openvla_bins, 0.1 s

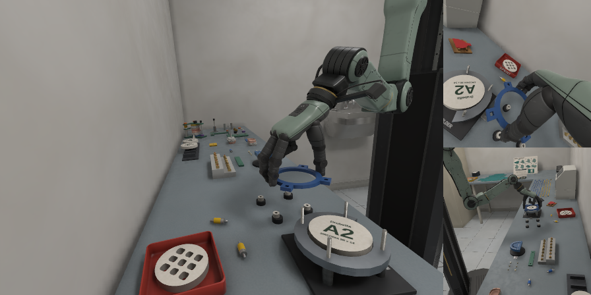R 171 59 478, 8 96 25, -98 12 -15, 103, tips 20 -4 149, 31 118 150, 8 118 150, -13 51 67. Camera 317, -8 -96 -25

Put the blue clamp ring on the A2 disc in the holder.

132 132 110 129 132 128 194 128 128 128 128 128 128 128 128 128 128 128 128
